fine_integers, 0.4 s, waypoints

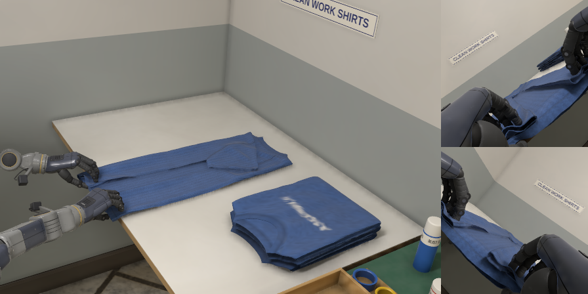R 476 -102 801, 63 25 -74, 68 28 67, 25, tips 15 29 124, 21 69 126, 4 69 126, -13 64 122, -27 63 110. L 479 63 803, 63 -25 -74, -68 27 -68, 21, tips 15 -30 124, 21 -66 126, 4 -67 125, -12 -63 122, -28 -63 109. Base. Camera 30 -1284 1692, 50 73 -47, 84 -53 7
47589,-10217,80104,14519,21587,8325,2493,1546,2877,12421,2110,6879,12569,364,6861,12570,-1297,6420,12231,-2742,6340,10960,47855,6343,80251,-14568,21537,-8409,2147,1538,-3012,12444,2108,-6569,12631,375,-6750,12547,-1230,-6262,12229,-2800,-6323,10909,0,0,0

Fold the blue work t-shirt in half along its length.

47538,-10262,79769,14563,21650,8257,1888,1450,3394,12422,2104,6682,12528,363,6768,12561,-1214,6182,12176,-2783,5379,10965,47794,6368,79800,-14618,21630,-8318,1336,1547,-3726,12450,2098,-6334,12501,380,-6687,12504,-1257,-5941,12161,-2715,-5536,10914,-2,-2,-1
